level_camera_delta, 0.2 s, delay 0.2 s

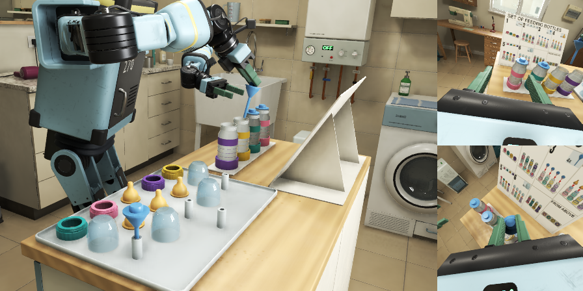R 105 159 1110, 61 73 32, 47 -1 -88, 22. L 72 254 1417, 84 18 -51, -52 1 -85, 74. Base. Camera 416, 1 31 95, 100 -5 0

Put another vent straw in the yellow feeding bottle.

R476499538512507477478 L500500500 B500500500
